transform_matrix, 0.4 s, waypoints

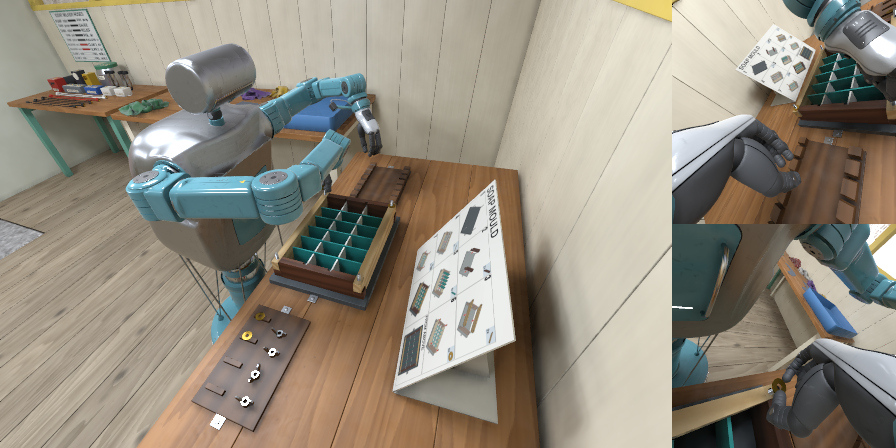R 328 163 103, 0 0 -100, -64 77 0, 8, tips 18 31 107, 18 62 108, 6 45 64. L 425 335 170, 0 0 -100, -82 57 0, 18, tips 15 -30 124, 21 -63 126, 4 -63 125. Base. Camera 726 -631 660, -33 71 -63, 93 37 -7
right matrix: -0.772 -0.635 0.000 0.328 -0.635 0.772 0.000 0.163 0.000 0.000 -1.000 0.103; gripper: 0.008; thumb: 0.018 0.031 0.107; index: 0.018 0.062 0.108; middle: 0.006 0.045 0.064
left matrix: -0.574 -0.819 -0.003 0.425 -0.819 0.574 0.002 0.335 0.000 0.003 -1.000 0.170; gripper: 0.018; thumb: 0.015 -0.030 0.124; index: 0.021 -0.063 0.126; middle: 0.004 -0.063 0.125
base: 0.000 0.000 0.000

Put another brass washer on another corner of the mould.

right matrix: -0.770 -0.638 0.003 0.327 -0.638 0.770 0.005 0.166 -0.006 0.002 -1.000 0.101; gripper: 0.004; thumb: 0.018 0.033 0.105; index: 0.019 0.057 0.106
left matrix: -0.574 -0.819 -0.002 0.425 -0.819 0.574 0.001 0.335 0.000 0.002 -1.000 0.169; index: 0.021 -0.064 0.126
base: 0.000 -0.001 0.000
